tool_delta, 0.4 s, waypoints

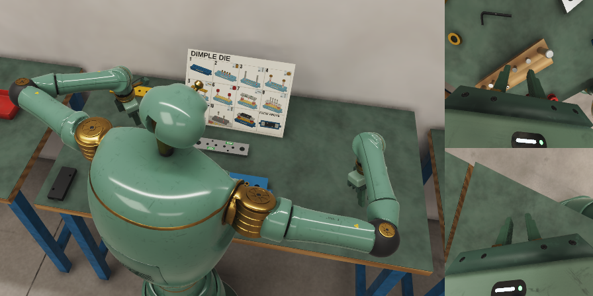R 453 1158 685, 16 94 -31, -89 0 -46, 27. L -319 1193 1058, 11 99 5, 46 -1 -89, 36. Base. Camera 1352, 0 79 61, 100 0 0

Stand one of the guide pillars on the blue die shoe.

R500500500500500500500 L372402491502488468500 B500500500
